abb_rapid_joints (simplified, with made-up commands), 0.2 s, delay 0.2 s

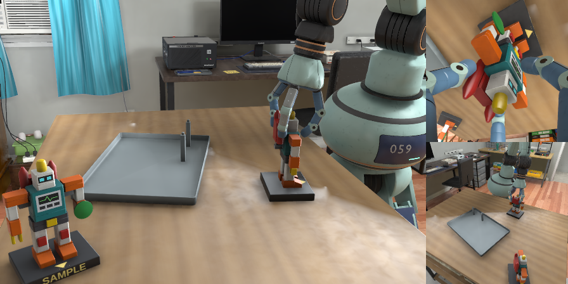R joints 54 19 119 0 28 -81, 233 -392 143, 1 -21 -98, 89 45 -9, 60, tips 0 -35 146, 34 20 147, -33 21 147. Torso joints 269. Base. Camera 1053 -667 423, -93 14 -35, 14 99 1
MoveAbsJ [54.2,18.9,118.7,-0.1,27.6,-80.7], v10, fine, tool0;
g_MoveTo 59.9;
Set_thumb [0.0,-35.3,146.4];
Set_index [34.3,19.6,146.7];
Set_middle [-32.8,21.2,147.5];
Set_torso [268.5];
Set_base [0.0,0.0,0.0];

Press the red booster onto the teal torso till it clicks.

MoveAbsJ [54.1,19.9,119.4,0.0,25.4,-80.6], v40, fine, tool0;
g_MoveTo 45.3;
Set_thumb [0.0,-24.9,143.8];
Set_index [34.0,19.5,146.6];
Set_middle [-22.0,8.3,143.5];
Set_base [0.0,0.1,0.0];
